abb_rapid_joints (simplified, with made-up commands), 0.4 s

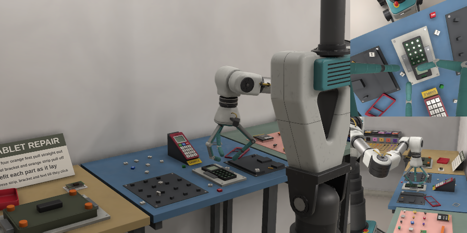R joints 61 47 -71 131 70 -98 42, 461 -132 24, 2 4 -100, 82 58 4, 46, tips 0 -30 168, 26 15 168, -25 15 168. Torso joints 322. Base. Camera -651 942 608, 76 -59 -26, -62 -79 -1
MoveAbsJ [61.4,47.2,-70.5,130.5,69.8,-97.7,42.5], v10, fine, tool0;
g_MoveTo 46.3;
Set_thumb [0.0,-29.6,167.6];
Set_index [25.7,15.0,167.5];
Set_middle [-25.2,15.0,167.8];
Set_torso [321.9];
Set_base [0.0,0.0,0.0];

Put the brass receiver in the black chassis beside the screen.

MoveAbsJ [72.2,52.3,-81.8,133.2,74.1,-89.9,39.5], v150, fine, tool0;
g_MoveTo 46.2;
Set_thumb [0.0,-29.7,167.5];
Set_index [25.8,15.1,167.4];
Set_middle [-24.9,14.8,167.7];
